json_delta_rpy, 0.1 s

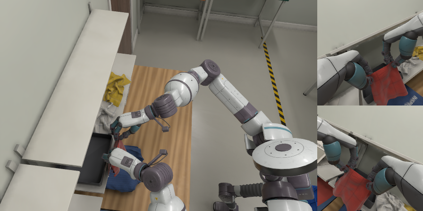R 854 -44 1244, 41 25 -88, 87 18 46, 0, tips 23 50 152, 30 70 154, 6 69 155. L 854 67 1243, 40 -26 -88, -87 19 -46, 0, tips 21 -53 151, 29 -72 154, 6 -70 153. Base. Camera 696 450 2194, 0 -59 -81, -99 -9 7

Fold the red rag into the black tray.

{"right": {"position": {"x": 12.7, "y": 0.7, "z": 0.0}, "rotation": {"roll": 0.2, "pitch": -0.2, "yaw": 0.0}, "thumb": {"thumb_x": -0.1, "thumb_y": 1.6, "thumb_z": -0.6}, "index": {"index_x": 0.2, "index_y": -1.1, "index_z": -0.6}}, "left": {"position": {"x": 12.3, "y": 0.6, "z": -0.1}}}
